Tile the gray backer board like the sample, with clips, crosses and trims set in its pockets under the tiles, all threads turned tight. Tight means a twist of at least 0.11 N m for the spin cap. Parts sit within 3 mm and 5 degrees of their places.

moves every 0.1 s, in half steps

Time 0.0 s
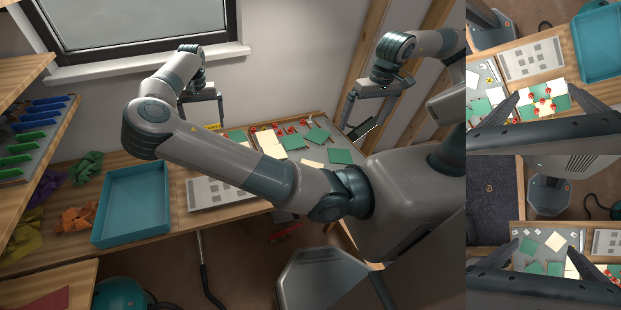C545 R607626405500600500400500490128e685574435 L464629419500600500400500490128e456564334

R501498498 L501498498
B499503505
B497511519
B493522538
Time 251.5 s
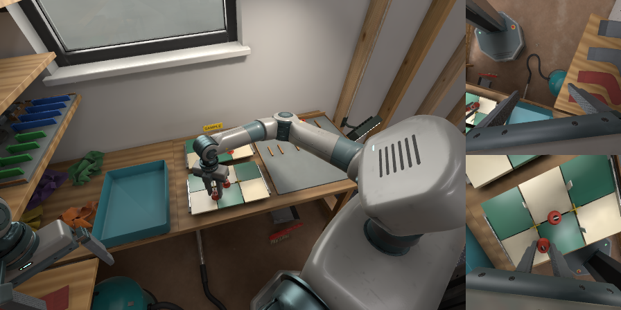C545 R471689381500600500597500477035e544634421 L407629284500600500424500435128e436562204

R502498500500350500500
R502498500500350502500
R502498500500350502500
R504498499500350502500
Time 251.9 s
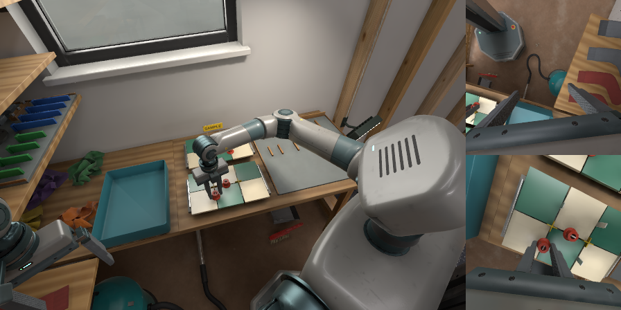C545 R470689381500600500583500556035e544631422 L407629284500600500424500435128e436562204

R504498499500350500500
R504498499500350500500
R502498500500350500500
R502498500500350500500
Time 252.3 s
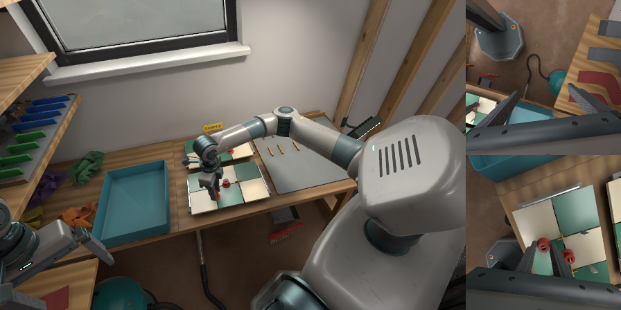C545 R471689380500600500514500599035e544628422 L407629284500600500424500435128e436562204

R502498500500350500500
R502498500500350500500
R502498500500350500500
R502498501500350500500
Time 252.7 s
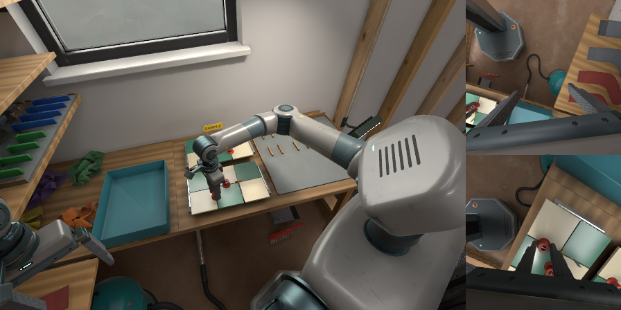C545 R470689381500600500436500577035e544626423 L407629284500600500424500435128e436562204

R502498501498350500500
R502498500498350500500
R504498499500350500500
R504498499500350500500
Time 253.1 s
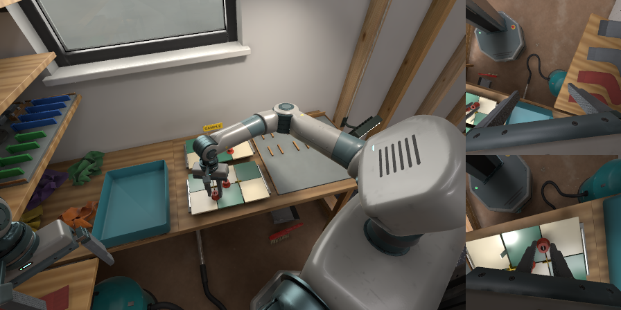C545 R470689381500600500400500504035e544625423 L407629284500600500424500435128e436562204

R504498499500350500500
R502498500500350500500
R502498500500350500500
R502498500500350500500
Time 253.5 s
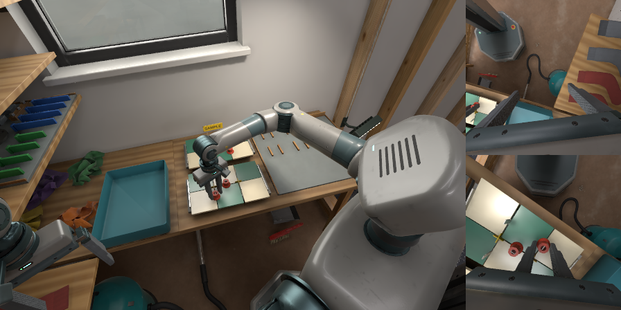C545 R471689381500600500430500429035e544624423 L407629284500600500424500435128e436562204

R502498500500350500500
R502498500500350500500
R502498500500350500500
R502498500500374500500
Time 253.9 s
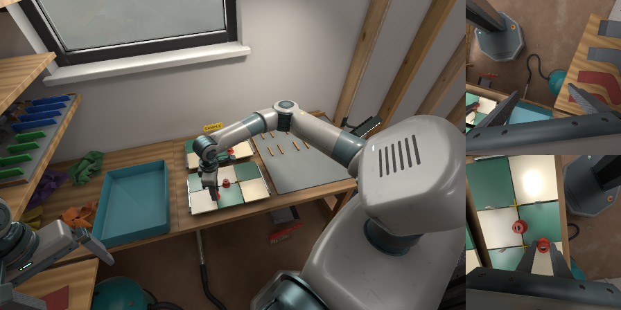C545 R470689381500600500505500400035e544622423 L407629284500600500424500435128e436562204

R502498500500418502500
hold
R504498501
R504498501500498500489
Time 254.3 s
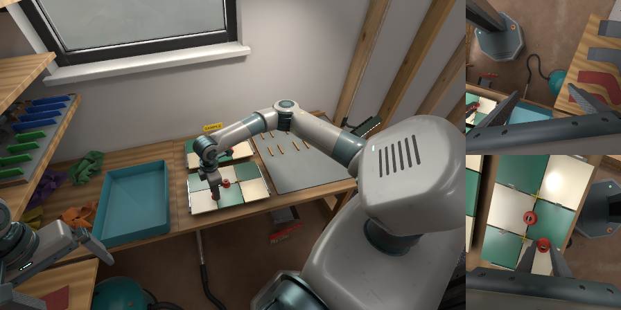C545 R470689381500600500540500408035e544622423 L407629284500600500424500435128e436562204

hold
hold
hold
R502498500500526500500
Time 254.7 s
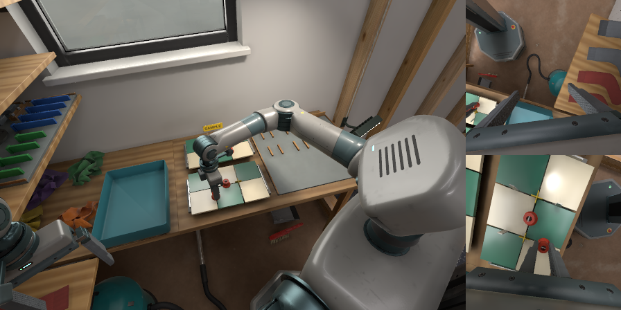C545 R471689381500600500540500408027e544622423 L407629284500600500424500435128e436562204

R502498500500570500496
R502500500500612500500
R502500500500636500500
R502500500500646500500
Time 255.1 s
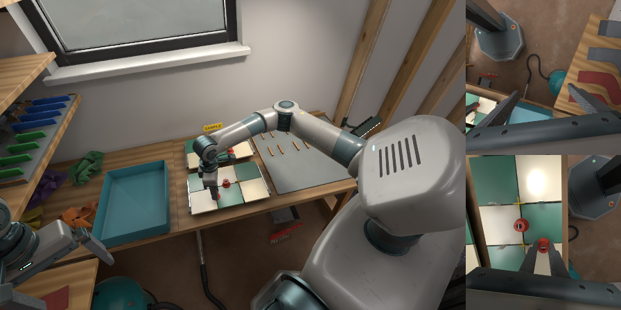C545 R471689381500600500492500400027e544623423 L408629284500600500424500435128e436562204

R502500500500648500500
R502500500500650500500
R502498500500650500500
R502498500500650500500
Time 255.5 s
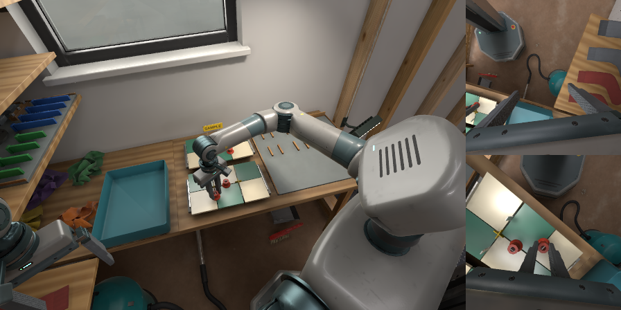C545 R471689381500600500428500430027e544624423 L407629284500600500424500435128e436562204

R502500500500650502500
R502500500500650502500
R502500500500650502500
R502500500500650500500
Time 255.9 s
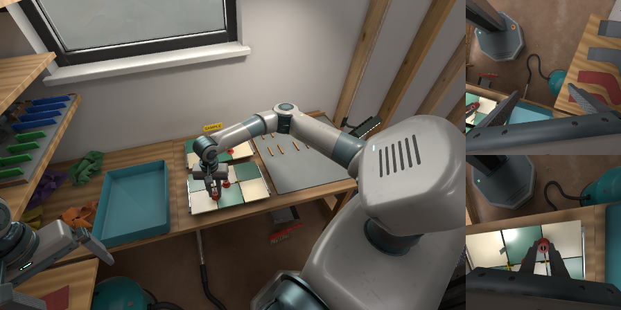C545 R470689381500600500401500516027e544625423 L408629284500600500424500435128e436562204

R502500500500650500500
R502500500500650500500
R504500499500650502500
R504498499500650502500
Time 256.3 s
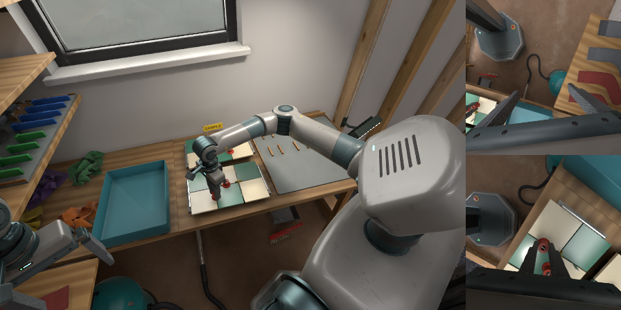C545 R470689381501600500437500578027e544627422 L407629284500600500424500435128e436562204

R504498499500650502500
R502498500498650500500
R502500500498650500500
R502500500500650500500
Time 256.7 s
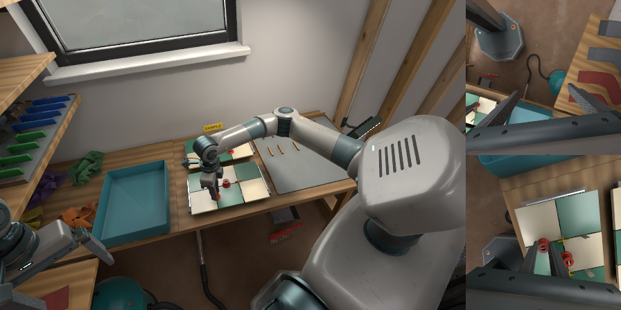C545 R470689381500600500525500597027e544629422 L407629284500600500424500435128e436562204

R502500500500650500500
R502498500500650500500
R502500500500650500500
R502500500500650500500
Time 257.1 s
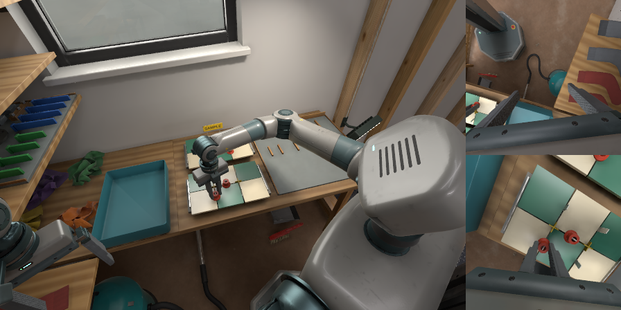C545 R471689381500600500589500546027e544632422 L407629284500600500424500435128e436562204

R502500500500650500500
R502498500500650500500
R502498500500650500500
R502500500500626500500
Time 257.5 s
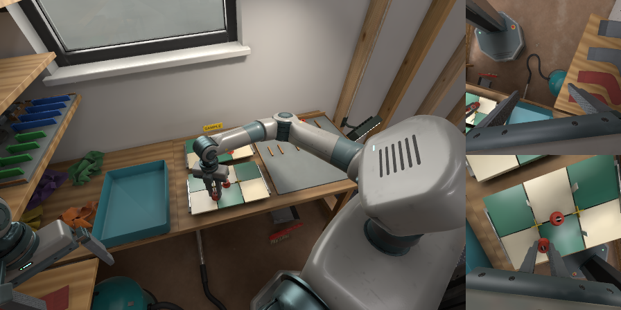C545 R471689381500600500594500466027e544635421 L407629284500600500424500435128e436562204

R502500500500582500500
hold
R502498500
hold
